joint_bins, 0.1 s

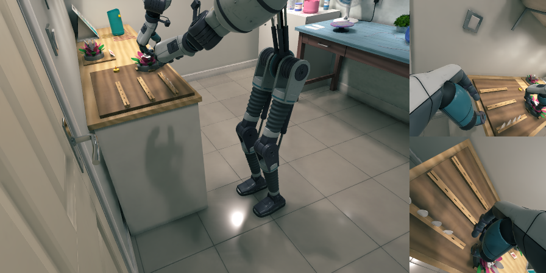R joints 78 60 -85 129 50 -108 60, 463 -309 997, -42 -47 -78, 91 -15 -39, 15, tips 21 40 154, 34 76 155, 9 76 154. L joints 127 62 -147 126 14 2 140, 512 112 1080, -25 -79 -57, -97 20 14, 16, tips 22 -32 153, 23 -83 155, 9 -55 92. Torso joints 555. Base. Camera 791 1078 1398, -31 -77 -56, -91 41 -7

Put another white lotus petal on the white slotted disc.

124 125 123 126 120 133 126 32 128 128 128 128 128 128 128 128 128 130 128 127 129 128 128 128 35 128 128 128 128 128 128 128 128 128 127 128 128 128
